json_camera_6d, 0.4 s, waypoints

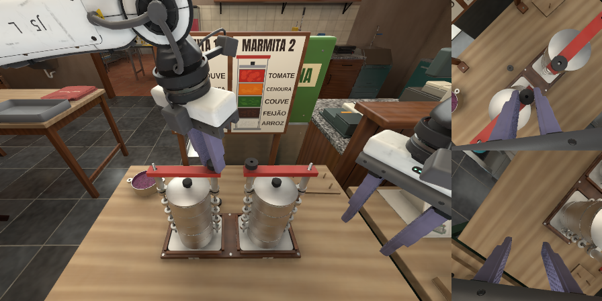R 250 139 303, -1 79 61, -50 -53 69, 55. L -27 25 363, 15 65 74, 80 36 -48, 25. Base. Head 0 37. Camera 547, 0 -80 -61
{"right": {"position": [0.250, 0.139, 0.303], "rotation": [-0.866, 0.299, -0.400, -0.500, -0.528, 0.687], "gripper": 0.055}, "left": {"position": [-0.027, 0.025, 0.363], "rotation": [0.578, -0.666, 0.471, 0.803, 0.360, -0.475], "gripper": 0.025}, "base": [0.000, 0.000, 0.000], "head": [-0.002, 0.651]}

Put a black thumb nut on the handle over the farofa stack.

{"right": {"position": [0.210, 0.062, 0.287], "rotation": [-0.866, 0.272, -0.420, -0.499, -0.529, 0.686], "gripper": 0.055}, "left": {"position": [-0.028, 0.013, 0.355], "rotation": [0.572, -0.668, 0.475, 0.807, 0.357, -0.470], "gripper": 0.038}, "base": [0.000, 0.000, 0.000], "head": [-0.002, 0.650]}
